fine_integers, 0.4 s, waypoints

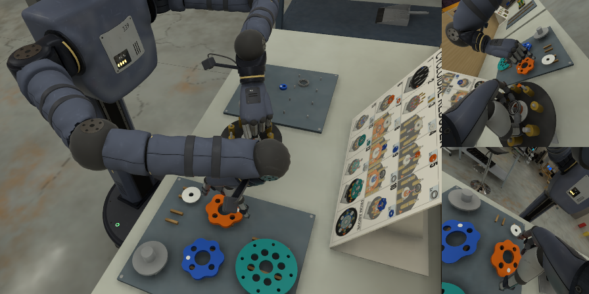R 556 -220 47, 0 0 -100, -100 6 0, 68, tips 16 -10 123, 15 104 124, 6 43 74, -10 40 66, -22 39 59. L 523 -33 77, 0 0 -100, -52 85 0, 17, tips 17 -24 107, 17 -68 108, 6 -44 64, -10 -43 57, -22 -42 52. Base. Camera 830 -571 707, -41 55 -73, 85 51 -9
55624,-21995,4693,21551,-22814,12,6834,1555,-983,12340,1487,10378,12433,641,4323,7383,-994,4039,6604,-2163,3864,5949,52343,-3315,7671,-8523,30188,-6,1731,1712,-2392,10694,1725,-6829,10774,625,-4416,6418,-975,-4282,5742,-2158,-4158,5226,0,0,0

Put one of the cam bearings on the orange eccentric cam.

55658,-22046,4676,21551,-22816,9,6806,1560,-993,12337,1485,10351,12417,643,4388,7327,-996,4044,6607,-2140,3858,5950,52376,-3322,6797,-8516,30238,41,241,1756,-2674,10510,1745,-6398,10642,623,-4417,6468,-1001,-4239,5730,-2098,-4069,5218,-29,1,-1
